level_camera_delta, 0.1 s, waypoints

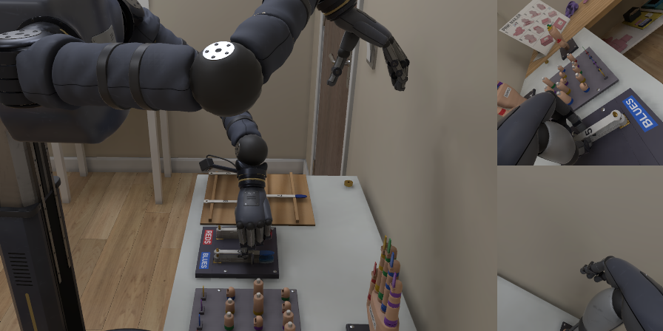R 213 274 889, 0 100 0, 100 0 -6, 96, tips 15 -12 123, 21 106 124, 4 106 125, -13 107 122, -28 104 102. L -4 662 900, 0 100 -9, -1 9 100, 3, tips 16 -34 124, 16 -59 125, 7 -44 72, -10 -40 64, -21 -40 57. Camera 699, 0 45 89, 100 0 0

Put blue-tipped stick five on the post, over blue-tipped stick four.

R500500500500501500500 L500503500500500499498t500499500i501502500m500500501r500500501l500500500
